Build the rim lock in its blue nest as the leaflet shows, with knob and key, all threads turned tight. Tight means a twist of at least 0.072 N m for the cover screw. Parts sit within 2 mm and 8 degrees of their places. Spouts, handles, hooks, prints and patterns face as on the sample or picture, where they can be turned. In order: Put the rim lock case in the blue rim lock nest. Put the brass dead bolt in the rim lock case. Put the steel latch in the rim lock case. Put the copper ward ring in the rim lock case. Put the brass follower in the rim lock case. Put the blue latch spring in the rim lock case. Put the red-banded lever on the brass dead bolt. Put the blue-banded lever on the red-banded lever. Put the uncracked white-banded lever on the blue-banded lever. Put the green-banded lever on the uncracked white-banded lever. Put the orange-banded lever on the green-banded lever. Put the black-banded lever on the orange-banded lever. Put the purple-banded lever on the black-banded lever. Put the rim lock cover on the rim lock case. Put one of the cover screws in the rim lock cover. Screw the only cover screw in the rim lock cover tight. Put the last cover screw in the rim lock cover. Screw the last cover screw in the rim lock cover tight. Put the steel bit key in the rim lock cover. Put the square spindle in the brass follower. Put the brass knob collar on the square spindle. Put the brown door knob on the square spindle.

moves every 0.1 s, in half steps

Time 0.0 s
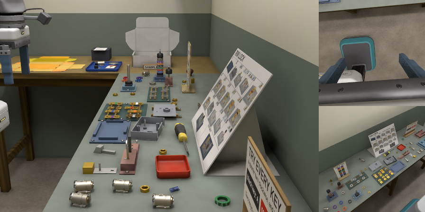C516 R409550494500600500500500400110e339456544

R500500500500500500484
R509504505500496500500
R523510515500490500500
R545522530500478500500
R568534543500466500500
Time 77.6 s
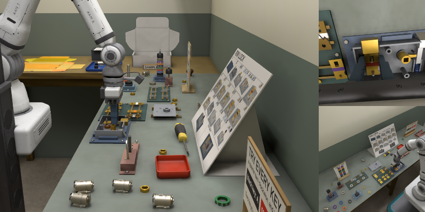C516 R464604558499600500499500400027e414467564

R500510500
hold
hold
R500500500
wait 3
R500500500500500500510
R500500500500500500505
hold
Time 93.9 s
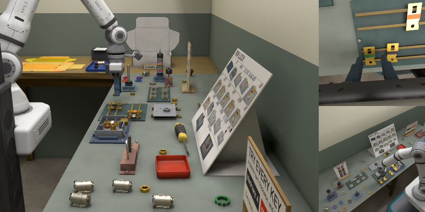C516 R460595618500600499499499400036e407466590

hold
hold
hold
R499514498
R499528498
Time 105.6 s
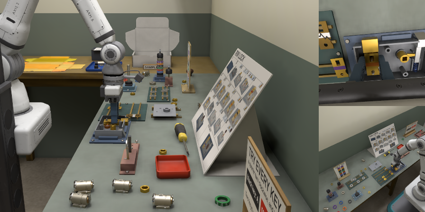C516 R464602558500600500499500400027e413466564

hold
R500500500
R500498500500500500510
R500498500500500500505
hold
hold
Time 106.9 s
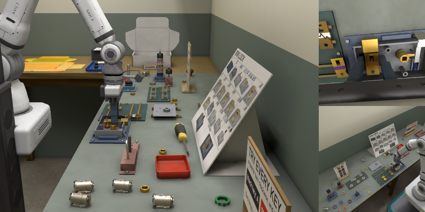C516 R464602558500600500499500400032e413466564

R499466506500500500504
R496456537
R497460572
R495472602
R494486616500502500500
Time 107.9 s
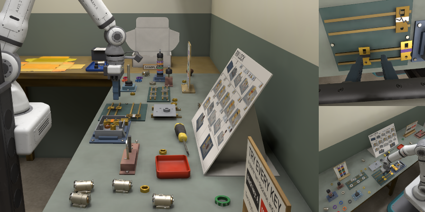C516 R461593600500600499497499400036e405463581

R498516532
R499510514
R501504504
hold
hold
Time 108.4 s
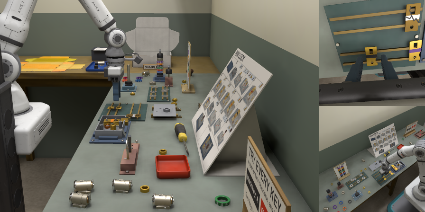C516 R461596604500600500497500400036e407464583

R501514502
R501528502
R501538502
R500538500
R497530500
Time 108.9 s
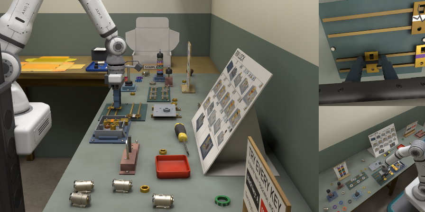C516 R461604604500600500497500400036e412467585

R500518500
R500508500
hold
hold
R500500500500500500464
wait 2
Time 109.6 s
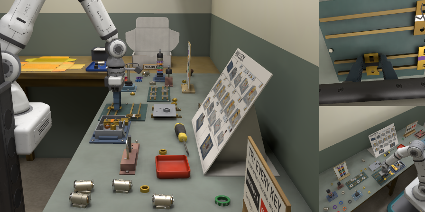C516 R461605604500600500497500400035e414468586

hold
hold
hold
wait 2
R500482500
R499464493
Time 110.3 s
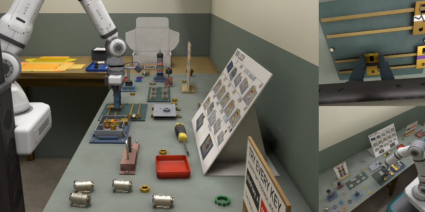C516 R461603604500600500497500400027e413467586

R503448462
R505446427
R505460395500498500500
R504478381
R507494376497498500500
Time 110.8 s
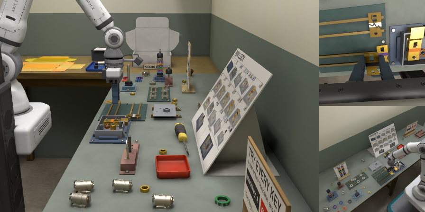C516 R462593581500600501498501400027e404462574

R507500378
R505508393
R505514411498498501500
R503522443
R503524475
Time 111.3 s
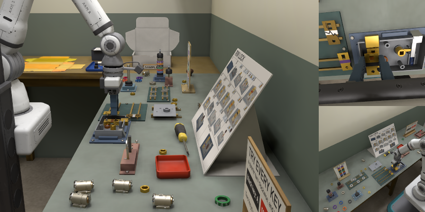C516 R464596558500600500499500400027e407463565

R502516493
R502506499499500498500
hold
hold
hold
R498502501501500502500
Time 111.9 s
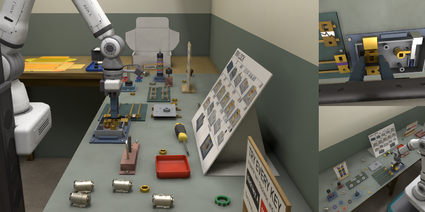C516 R464598558500600500499500400027e409464564

R498508501
R500512500
R500514500
R500514500
R500512500
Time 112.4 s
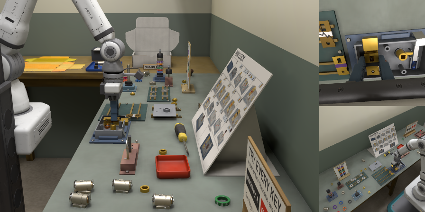C516 R464601558500600500499500400027e411465564

R500508500
hold
hold
hold
R500498500500502500510
R500498500500502500505
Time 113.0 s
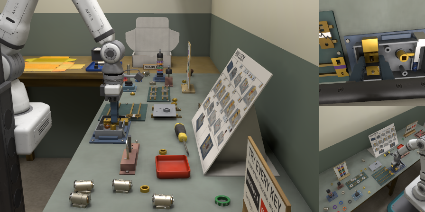C516 R464602558500600500498500400030e412466564

R500500500500500500500
hold
hold
hold
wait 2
R500482500
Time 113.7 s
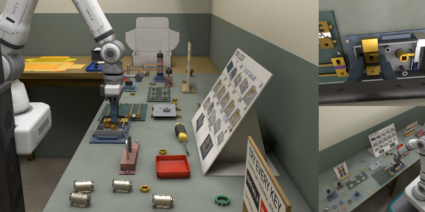C516 R464602558500600500499500400032e412466564

R499466506500500500504
R495458535500498500500
R493462568500494500500
R492476582500492500500
R491496574500494500500
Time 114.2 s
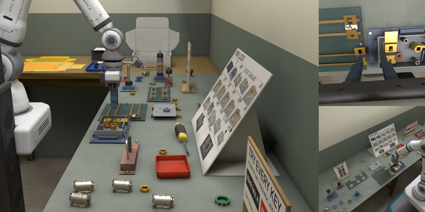C516 R462593572500600500503500400036e404462569

R493512552
R498516530500498500500
R500512513
R500504503
hold
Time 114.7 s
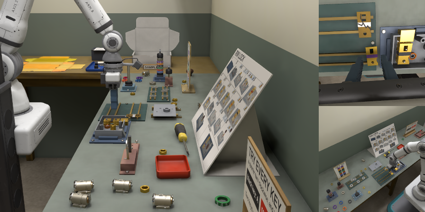C516 R461596577500600499504500400036e406463572

hold
R501514502502500499500
R501528502
R500538500
R500538500
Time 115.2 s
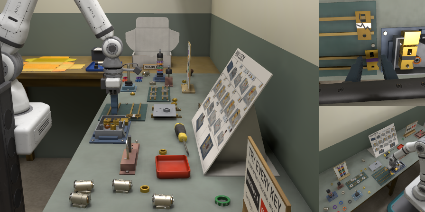C516 R462602577500600500504500400036e410464572

R500528500
R500518500
hold
R500504500
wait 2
R500500500500498500464
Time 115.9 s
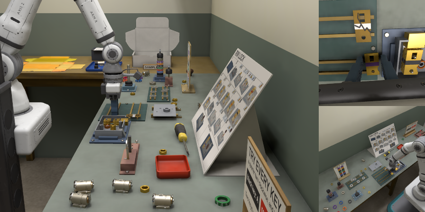C516 R462605577500600500504500400036e414466573

hold
R500500500500500500500
hold
hold
hold
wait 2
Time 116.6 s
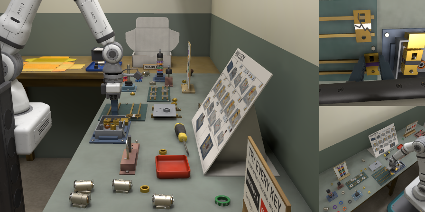C516 R462605577500600500504500400027e414466573

R499480498
R499460493
R502444465500502500500
R508444434500506500500
R510466417500508500500
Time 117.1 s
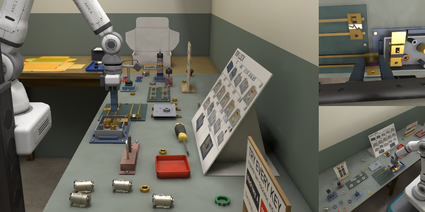C516 R462595570500600501503501400027e405462569

R508496418498506501500
R507518445498504501500
R504526473
R499518493
hold
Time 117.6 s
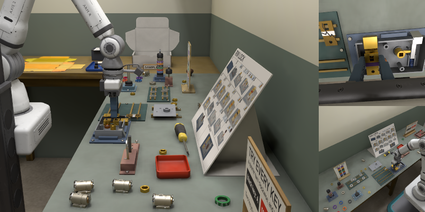C516 R464598558500600500499500400027e409464564

R500500500
hold
hold
hold
R501504502498502501500
R501510502
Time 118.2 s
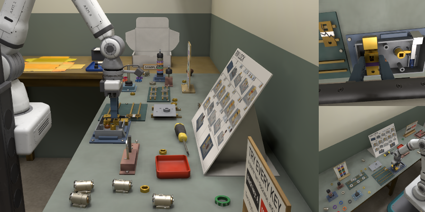C516 R464598558500600500499500400027e409464564

R501514502500500500500
R498514501
R497512500
R500506500
R500502500
hold
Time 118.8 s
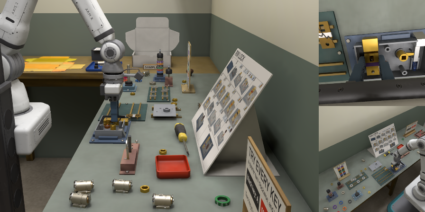C516 R464601558500600500499500400027e412465564

hold
hold
R500500500500500500510
R500500500500500500505
hold
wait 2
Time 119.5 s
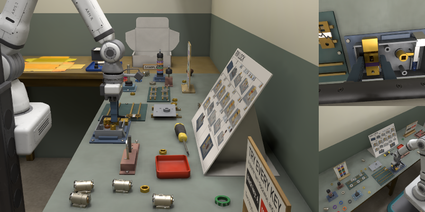C516 R464601558500600500499500400032e412465564

hold
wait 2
R503480503
R512462508500496500505
R544458532500488500500
R579468557500482500500
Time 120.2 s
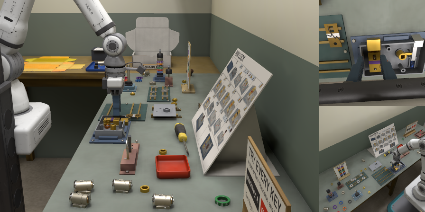C516 R468595561500600500503500400037e409464565

R605482575500476500500
R608492579500474500500
R610498581500474500500
R608500579502474499500
R596504571502476499500
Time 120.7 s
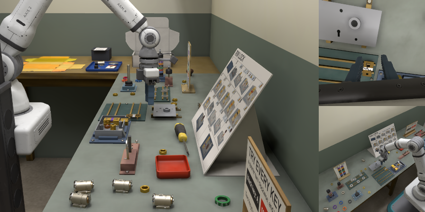C516 R496592582500600499525500403037e425473574

R581510558502480499500
R556514540502486499500
R533516525500492500500
R513510510
R505504503
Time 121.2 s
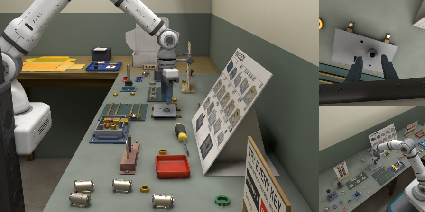C516 R509596592499600499536500407037e435481579

R500500500502500499500
hold
hold
R500512497
R500524497
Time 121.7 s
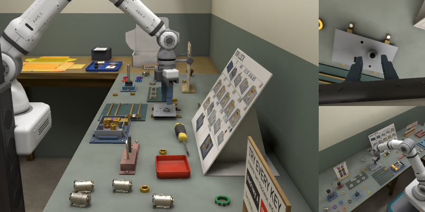C516 R509596592500600500536500407037e435481579

R500532497
R499530498
R500524500
R500516500
R500508500
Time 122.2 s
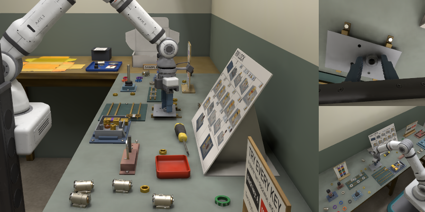C516 R509603591500600500536500407037e438484580

hold
R500500500
R500500500500500500463
hold
hold
hold
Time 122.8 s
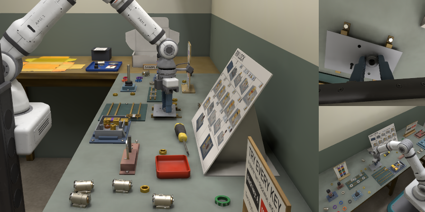C516 R509604591500600500536500407026e439485580

hold
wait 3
R499480498
R492460493
R468444467
R440444435
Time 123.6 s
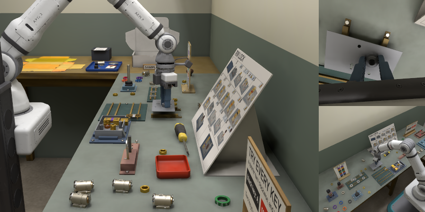C516 R506597588500600500536500407026e434480578

R421460412
R412478404
R409490401
R407492401
R407494401
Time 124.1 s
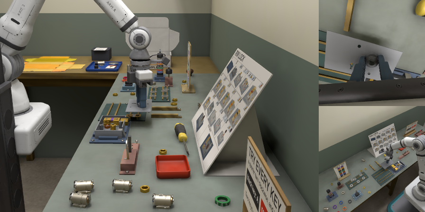C516 R486591566500600500536500407026e416468566

R411496403
R418502412498498501500
R434508428
R458518454
R480522478
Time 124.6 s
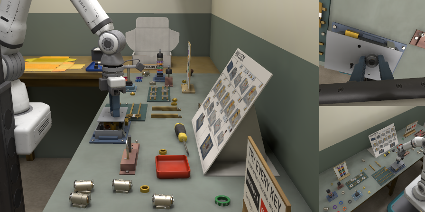C516 R465593543500600500537500407026e406463559

R494516492
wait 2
R500498500
hold
R500500500
R498502501500502500500
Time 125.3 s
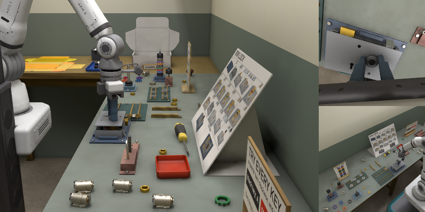C516 R464595542500600500537500407026e408464558

R498510501
R500514500
R500514500
R500512500
hold
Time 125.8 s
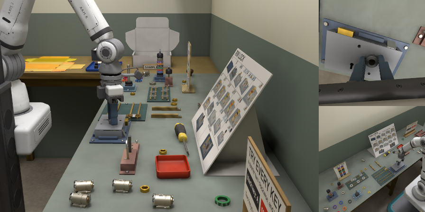C516 R464599542500600500536500407026e410465557

hold
hold
R500500500500500500510
hold
hold
hold
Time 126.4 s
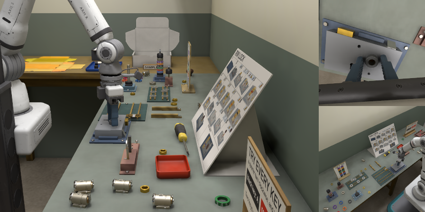C516 R464599542500600500536500407036e410465557

hold
hold
R498482501
R503466497500498500482
R524460473500490500500
R547466444500480500500
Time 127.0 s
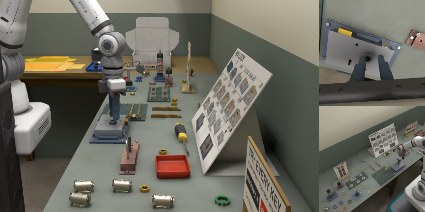C516 R467592538500600500541500409021e407464557

R565482421500472500500
R570500415500470500500
R565512421500472500500
R552518437500478500500
R533520458499484498500
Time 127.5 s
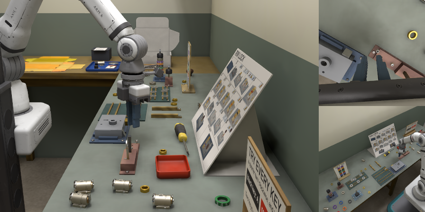C516 R483594519500600500561501421018e419472547

R520520476
R508512491499496498500
hold
R498500501500500500500
hold
R500502500
